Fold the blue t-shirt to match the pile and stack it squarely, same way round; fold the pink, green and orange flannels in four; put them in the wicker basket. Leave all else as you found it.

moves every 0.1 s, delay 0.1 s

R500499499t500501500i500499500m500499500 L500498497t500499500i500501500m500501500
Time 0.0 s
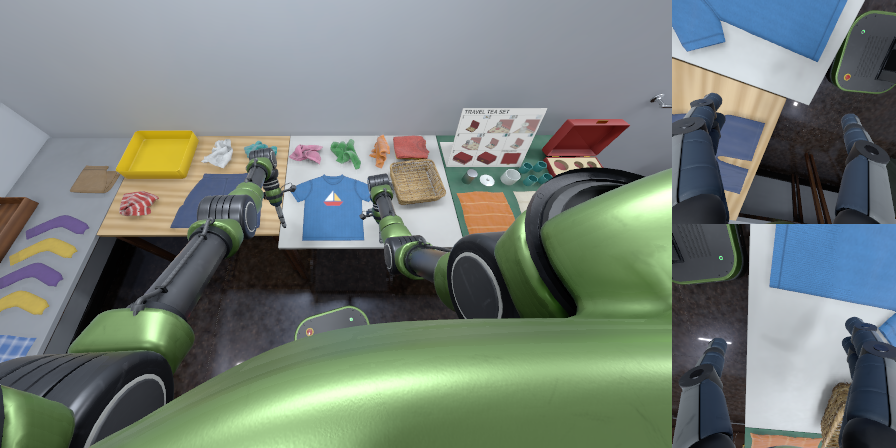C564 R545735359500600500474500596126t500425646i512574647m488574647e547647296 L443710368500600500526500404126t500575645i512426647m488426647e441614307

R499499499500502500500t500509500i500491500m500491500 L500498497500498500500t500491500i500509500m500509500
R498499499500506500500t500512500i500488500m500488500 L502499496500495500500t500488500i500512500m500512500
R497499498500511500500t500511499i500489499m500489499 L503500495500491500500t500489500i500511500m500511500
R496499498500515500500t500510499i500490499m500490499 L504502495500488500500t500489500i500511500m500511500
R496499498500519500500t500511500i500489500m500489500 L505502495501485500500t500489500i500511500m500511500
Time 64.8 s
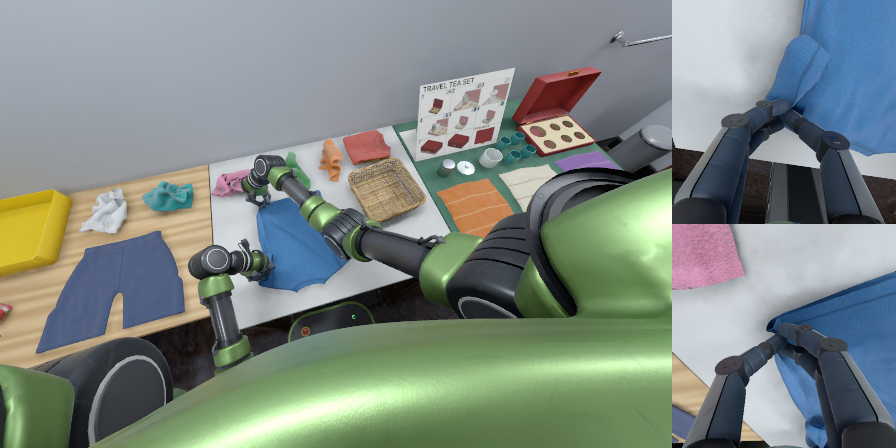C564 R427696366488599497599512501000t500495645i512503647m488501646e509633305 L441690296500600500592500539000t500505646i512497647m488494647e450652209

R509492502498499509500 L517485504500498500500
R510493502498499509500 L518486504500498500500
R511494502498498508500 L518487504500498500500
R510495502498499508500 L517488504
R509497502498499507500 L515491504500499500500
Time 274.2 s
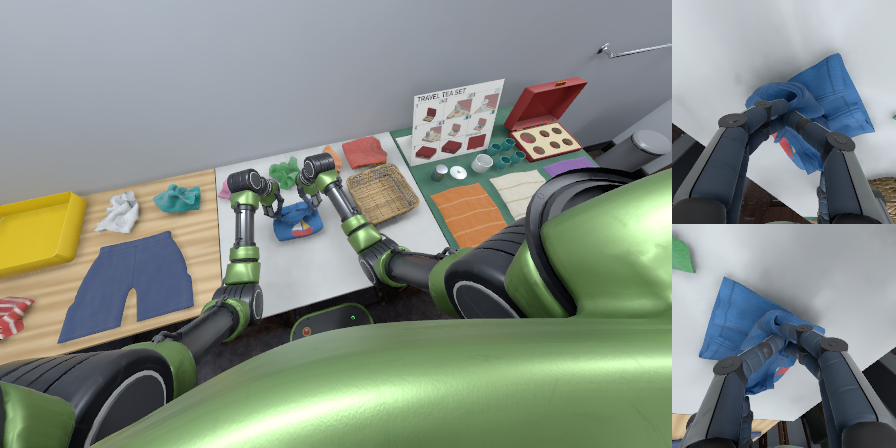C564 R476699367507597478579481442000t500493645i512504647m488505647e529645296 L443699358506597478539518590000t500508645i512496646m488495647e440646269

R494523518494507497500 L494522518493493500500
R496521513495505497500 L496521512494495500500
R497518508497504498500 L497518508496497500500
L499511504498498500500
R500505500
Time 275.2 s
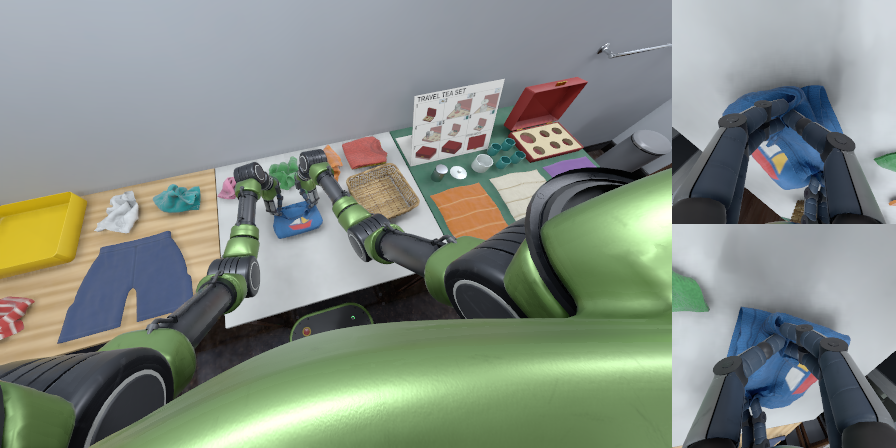C564 R474708374509595469572472437000t500493645i512504647m488505647e524639305 L441708365509595469530527591000t500508645i512496646m488495647e439641280

hold
hold
hold
L500499498
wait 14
R502493496501499501500 L502493497501501500500
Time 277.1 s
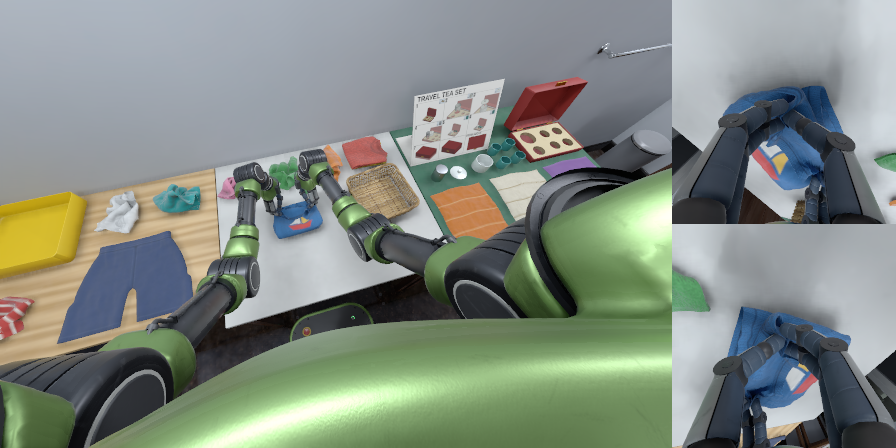C564 R474708374509595469572473437000t500493645i512504647m488505647e524639305 L441708364509595469530527591000t500508645i512496646m488495647e439641280

R503487492503498501500 L503486494503502500500
R505479486505496502500 L504478488505504500500
R506474481506494503500 L506474482507506501500
R508472475507492504500 L507472476508508501500
R509472470508490505500 L509472471510510501500
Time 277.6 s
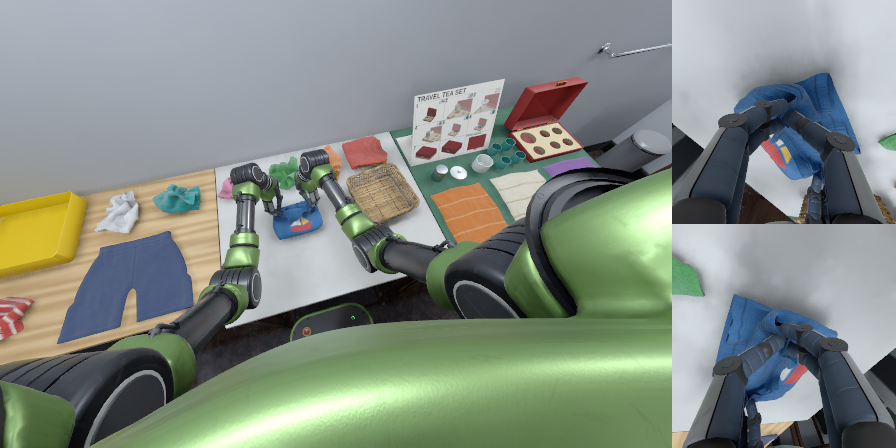C564 R475701369507597476577479440000t500493645i512504647m488505647e528645296 L442700360506597476536520591000t500508645i512496646m488495647e440646271

R511475465509488505500 L510475466510512500500
R512478462509487505500 L511478463510513500500
R512483460508487505500 L512483460509514500500
R512487459508486504500 L512487459509514501500
R512490459508486503500 L512490458509514501500
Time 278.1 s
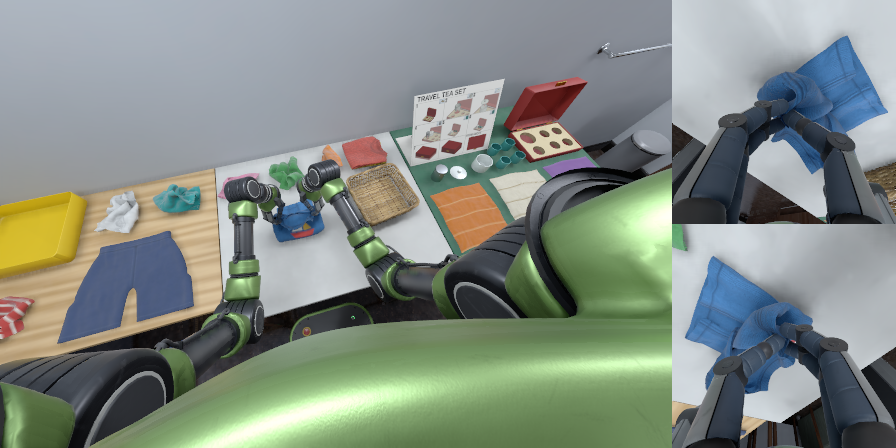C564 R480692354503599490588493453000t500493645i512504647m488505647e538652279 L446692345503599490552507585000t500508645i512496646m488495647e442653252

R513492458508485503500 L512492458508514501500
R513495457507485503500 L513495457508515501500
R513498457506485503500 L513498457507515502500
R512501457506485502500 L513501457506515502500
R512503457506485501500 L513503458506515502500
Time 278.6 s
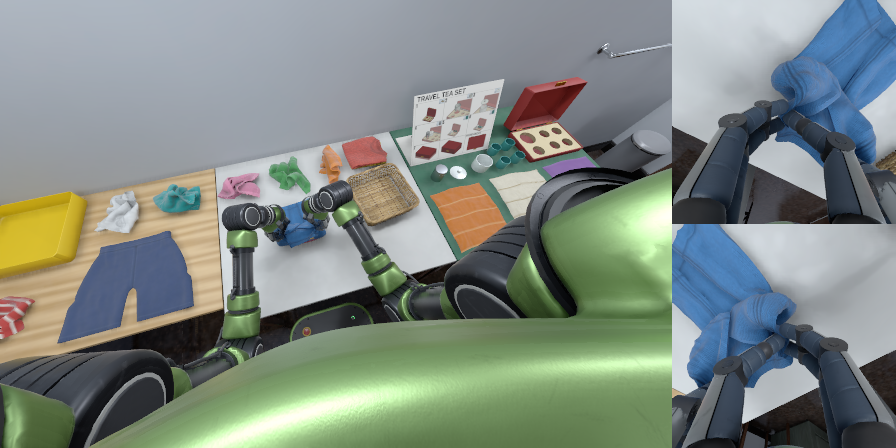C564 R485690337500600501596501473000t500493645i512504647m488505647e548655262 L451690328499600501569500572000t500507645i512496646m488495647e443655231

R512506458506485501500 L513506458505516502500
R512509459505484501500 L513509459505516502500
R511512460504485500500 L513512460504515502500
R511515461502486500500 L512515461502514501500
R510519463501487499500 L512519463500513501500
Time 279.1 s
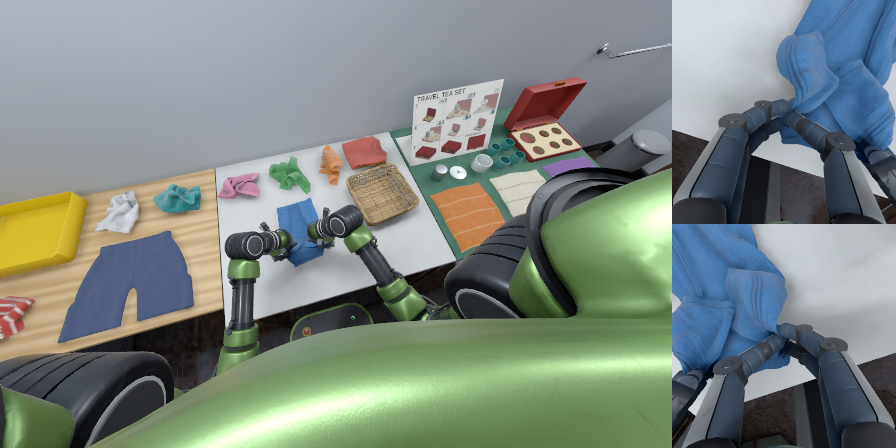C564 R489694320498600508600502495000t500493645i512504647m488505647e559654247 L456694312497600509583497555000t500507645i512496646m488495647e443653212

R510523465500488499500 L511523465499512500500
R509527467498489499500 L510527468498511500500
R509530470497491499500 L508530470497509499500
R507532476495492499500 L507532476495507499500
R505532482495494498500 L505532481494506499500
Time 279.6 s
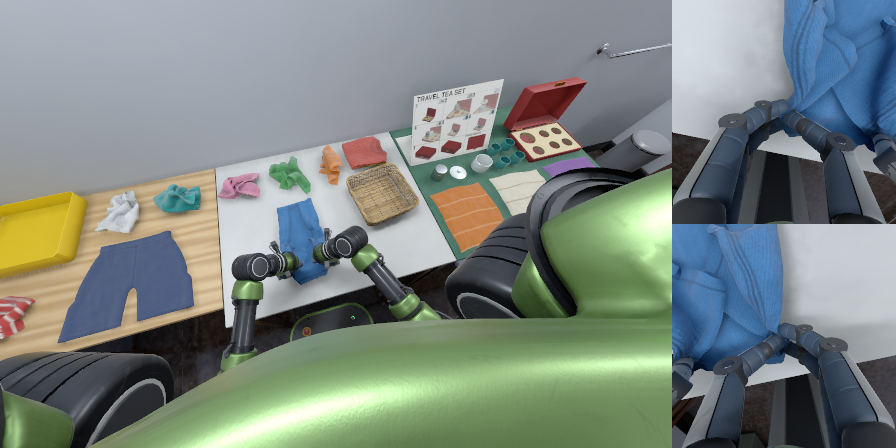C564 R493705307499600506600501510000t500493645i512504647m488505647e566652240 L460705299499600506591499542000t500507645i512496646m488495647e442651202

R503528488495495498500 L504528489495505499500
R502523493495497499500 L502523494496503499500
R501514497 L501514497
hold
R500502499
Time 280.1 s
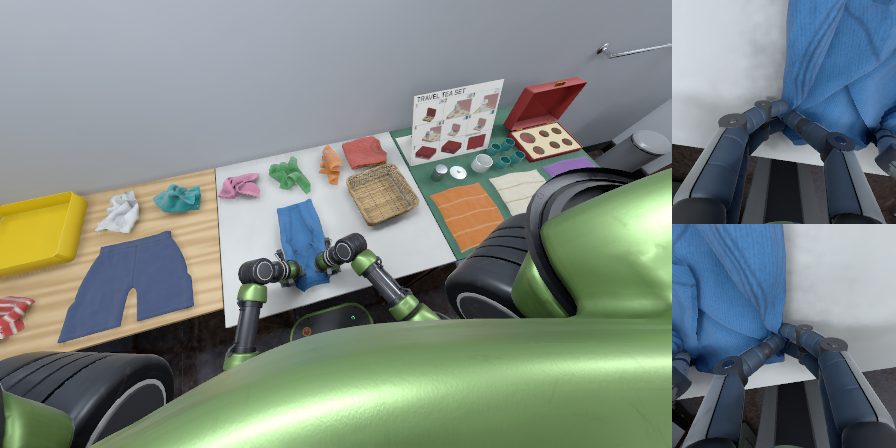C564 R494714304500600500599500514000t500493645i512504647m488505647e566652240 L461714295500600500592500538000t500507645i512496646m488495647e442651202

hold
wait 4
L500501500
hold
hold
hold
